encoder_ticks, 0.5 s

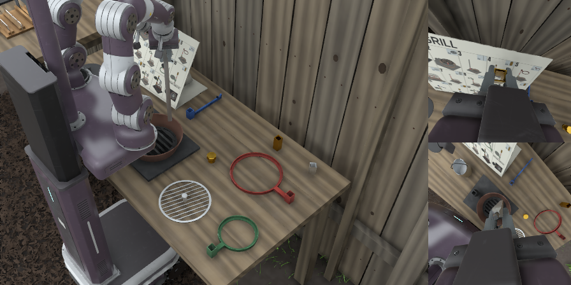R joints -27 -12 10 126 12 42 -34, 312 -26 390, 17 25 -95, 80 -61 -1, 16. L joints 5 9 28 124 0 -27 0, 491 226 276, 72 6 -69, 9 -100 0, 24. Torso joints 706. Base. Camera -490 -1172 1427, 46 51 -73, 74 -67 0
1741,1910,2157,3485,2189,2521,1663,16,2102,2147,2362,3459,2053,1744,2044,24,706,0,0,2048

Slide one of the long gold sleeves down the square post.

1610,1950,2157,3432,2228,2549,1533,6,2102,2146,2362,3460,2052,1743,2045,14,706,0,0,2048
